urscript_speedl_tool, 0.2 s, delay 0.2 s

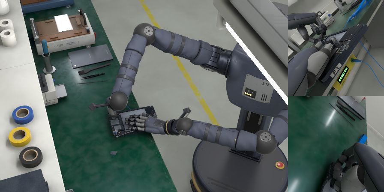R -147 1395 1264, -1 100 0, -24 0 97, 0, tips 17 40 105, 20 51 106, 7 44 69, -10 41 61, -22 40 55. L 5 1446 1212, -37 92 15, 84 40 -37, 29, tips 55 -104 74, 27 -143 97, 4 -153 102, -18 -145 97, -40 -123 85. Camera 2207, 0 71 71, 100 1 0

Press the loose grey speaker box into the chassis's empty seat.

speedl(in_tool([0.001, 0.000, 0.011, 0.00, 0.00, 0.00]), a=5) # right
rq_move(255) # right
set_thumb([0.000, 0.000, 0.000]) # right
set_index([0.000, 0.000, 0.000]) # right
set_middle([0.000, 0.000, -0.014]) # right
set_ring([0.000, 0.002, -0.008]) # right
set_little([0.000, 0.003, -0.005]) # right
speedl(in_tool([0.000, 0.000, 0.000, 0.00, 0.00, 0.00]), a=5) # left
rq_move(215) # left
set_thumb([0.000, 0.000, 0.000]) # left
set_index([0.000, 0.000, 0.000]) # left
set_middle([0.000, 0.000, 0.000]) # left
set_ring([0.000, 0.000, 0.000]) # left
set_little([0.000, 0.000, 0.000]) # left
